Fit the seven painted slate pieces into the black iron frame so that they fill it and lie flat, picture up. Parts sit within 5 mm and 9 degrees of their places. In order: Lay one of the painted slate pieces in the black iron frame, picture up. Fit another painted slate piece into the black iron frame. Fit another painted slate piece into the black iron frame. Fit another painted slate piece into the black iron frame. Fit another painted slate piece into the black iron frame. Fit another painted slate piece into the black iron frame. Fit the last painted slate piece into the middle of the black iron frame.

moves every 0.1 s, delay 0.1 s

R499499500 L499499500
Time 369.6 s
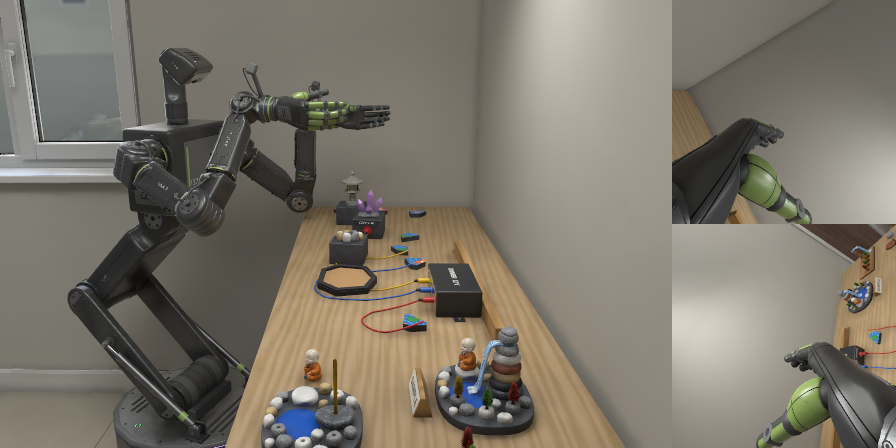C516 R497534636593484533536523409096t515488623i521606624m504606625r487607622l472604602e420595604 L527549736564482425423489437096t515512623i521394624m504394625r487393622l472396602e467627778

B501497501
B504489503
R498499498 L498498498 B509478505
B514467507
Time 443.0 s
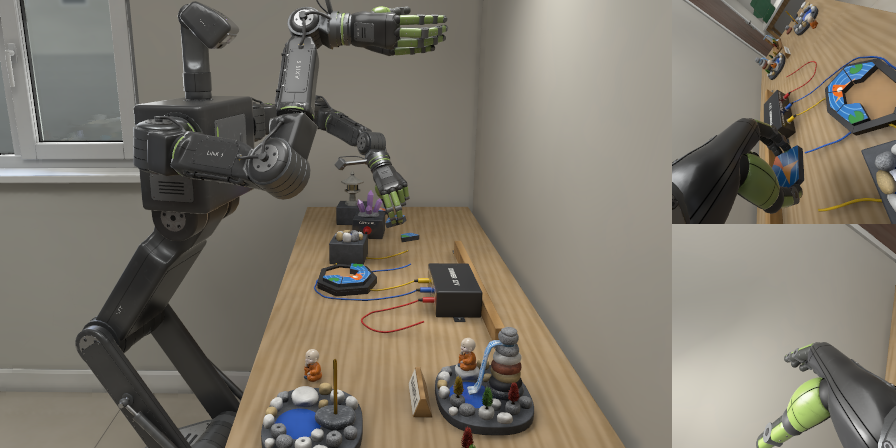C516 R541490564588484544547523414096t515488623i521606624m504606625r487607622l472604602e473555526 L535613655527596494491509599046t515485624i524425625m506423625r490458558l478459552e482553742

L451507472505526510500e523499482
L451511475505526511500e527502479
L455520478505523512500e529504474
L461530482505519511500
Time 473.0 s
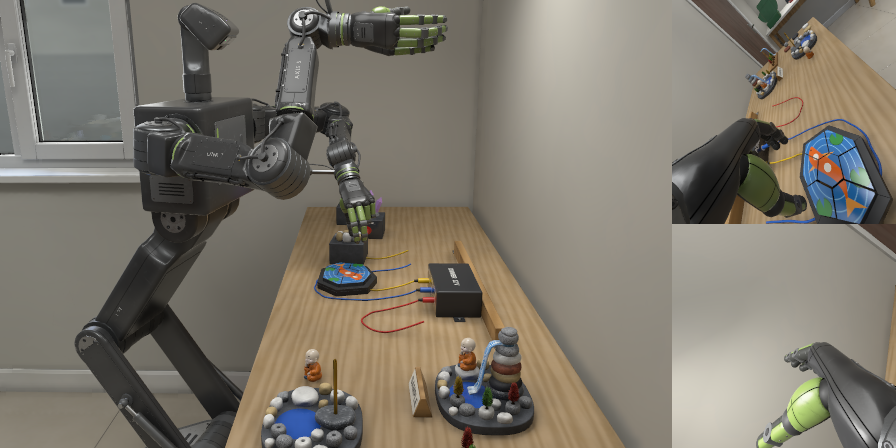C516 R540490564588484544547523414096t515488623i521606624m504606625r487607622l472604602e473555526 L514614629517598490479514597074t515498624i524409626m506409625r490459563l478460557e496556730

L536476518498500491500r500500502
L524486512499500494500r500500502
L509494505l501501501
L500498500r500501501
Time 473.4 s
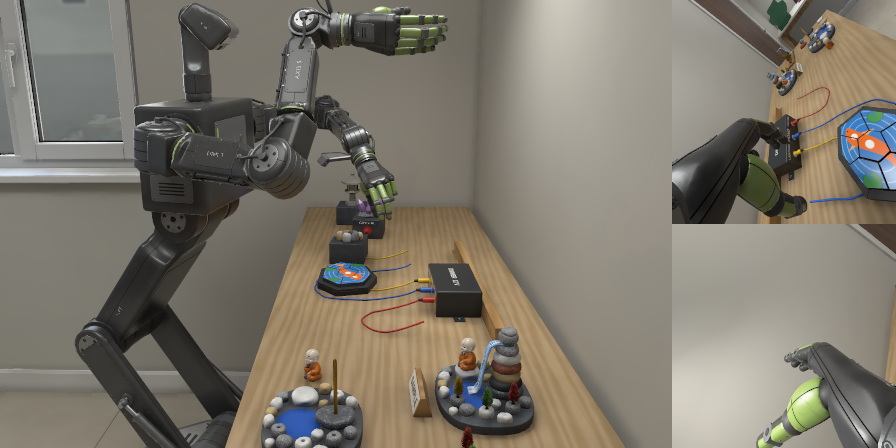C516 R541490564588484544547523414096t515488623i521606624m504606625r487607622l472604602e473555526 L528605636528595487480519596075t515499624i524409626m506408625r490459565l478460559e489552737

hold
hold
hold
hold
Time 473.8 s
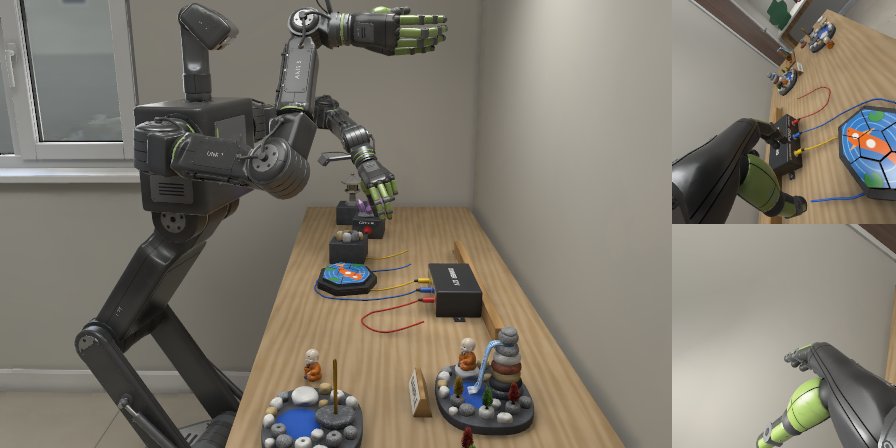C516 R540490564588484544547523414096t515488623i521606624m504606625r487607622l472604602e473555526 L527605636528595488480518596075t515499624i524409626m506408625r490460566l479461559e489552737

L498499499
hold
hold
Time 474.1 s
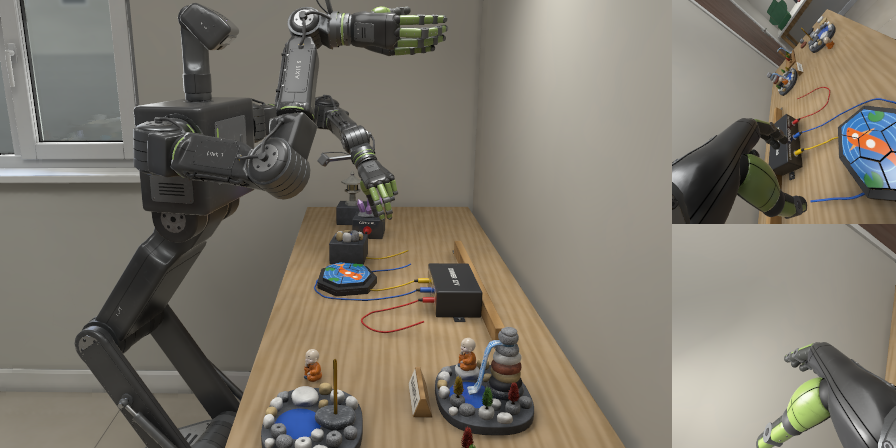C516 R541490564588484544547523414096t515488623i521606624m504606625r487607622l472604602e473555526 L527605636528595488480518596075t515499624i524409626m506408625r490460566l479461559e489552737

hold
L499499499
done
